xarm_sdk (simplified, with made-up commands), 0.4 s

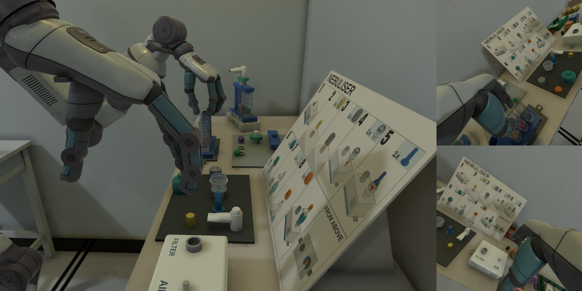R 640 -266 1028, 0 0 -100, 100 0 0, 119, tips 21 -14 152, 30 130 154, 6 130 155. L 649 315 943, 0 0 -100, -93 37 0, 26, tips 22 -35 153, 30 -81 154, 6 -82 154. Base. Camera 774 -576 1187, -8 92 -38, 100 8 -2
right.set_servo_cartesian([640.2, -266.4, 1027.8, 180.0, 0.0, 90.0])
right.set_gripper_position(850)
right.move_thumb(21.3, -13.5, 151.9)
right.move_index(30.0, 129.6, 153.6)
right.move_middle(5.7, 130.2, 154.5)
left.set_servo_cartesian([648.9, 315.2, 942.7, -179.9, -0.2, -111.5])
left.set_gripper_position(186)
left.move_thumb(21.6, -34.8, 153.2)
left.move_index(30.0, -80.8, 154.4)
left.move_middle(5.9, -81.6, 154.2)
base.move(0.0, 0.0, 0.0)

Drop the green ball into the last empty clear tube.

right.set_servo_cartesian([640.2, -266.5, 1027.8, 180.0, 0.0, 90.0])
left.set_servo_cartesian([707.7, 295.3, 943.2, -179.9, -0.2, -108.3])
left.set_gripper_position(202)
left.move_thumb(21.7, -33.9, 153.3)
left.move_index(30.0, -81.8, 154.3)
left.move_middle(6.1, -82.3, 154.1)
base.move(0.0, -0.1, 0.0)
